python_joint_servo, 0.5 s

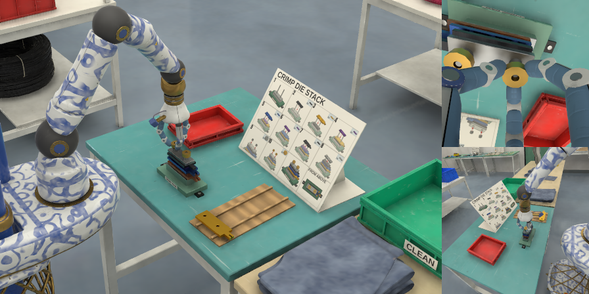R joints 19 25 29 119 -19 40 -51, 454 33 125, 0 -1 -100, 29 96 -1, 22, tips 0 -19 145, 16 10 146, -16 7 145. Torso joints 548. Base. Camera -522 -1467 1279, 51 66 -55, 80 -60 1
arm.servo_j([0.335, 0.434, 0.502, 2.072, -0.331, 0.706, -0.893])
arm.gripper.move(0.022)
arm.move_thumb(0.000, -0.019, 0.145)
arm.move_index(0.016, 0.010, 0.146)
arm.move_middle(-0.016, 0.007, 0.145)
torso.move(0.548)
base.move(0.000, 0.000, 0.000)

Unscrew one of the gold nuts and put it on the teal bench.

arm.servo_j([0.576, 0.516, 0.802, 2.080, -0.553, 0.761, -1.868])
arm.gripper.move(0.007)
arm.move_thumb(0.000, -0.013, 0.143)
arm.move_index(0.009, 0.002, 0.141)
arm.move_middle(-0.003, 0.005, 0.140)
torso.move(0.549)
